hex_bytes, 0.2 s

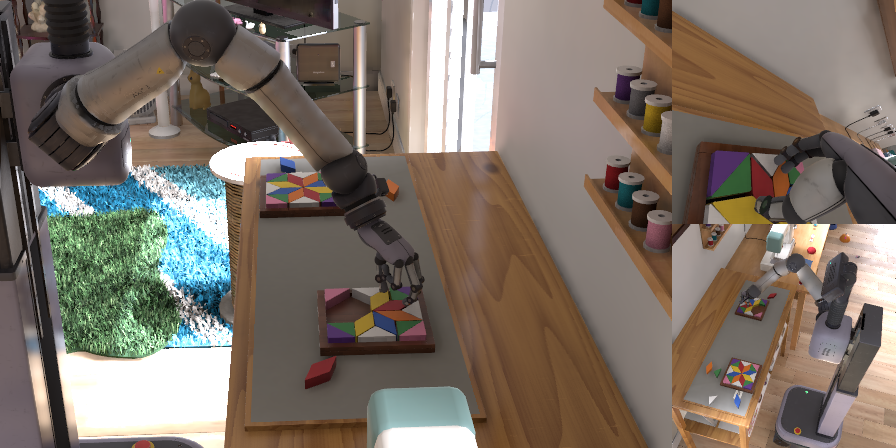R 87 781 1363, 0 100 0, 73 0 -68, 37, tips 12 14 105, 20 63 105, 5 64 106, -9 34 53. Base. Camera 839, 0 44 90, 100 1 0

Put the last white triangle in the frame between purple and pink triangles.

8018007988008008008B780080080080080080080080080080D7F5816800800800
